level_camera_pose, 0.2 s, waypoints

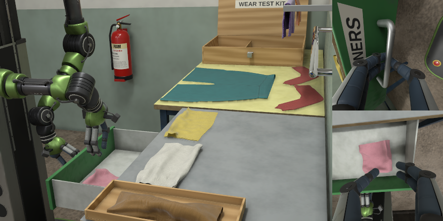R -243 553 1213, 0 100 0, -33 0 -95, 36, tips 0 -27 146, 12 26 146, -12 26 146. L -371 708 1399, 75 61 -26, -58 79 20, 0, tips 0 8 144, 12 -4 145, -12 -4 146. Base. Camera 1405, -2 34 94, 100 5 0
R439638553500600500467500405036t500500500i500500500m500500500 L407677600575561474442579520000t500500500i500500500m500500500 B500500500

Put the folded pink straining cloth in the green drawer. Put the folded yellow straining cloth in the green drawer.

Lt500486493i500516491m500514493
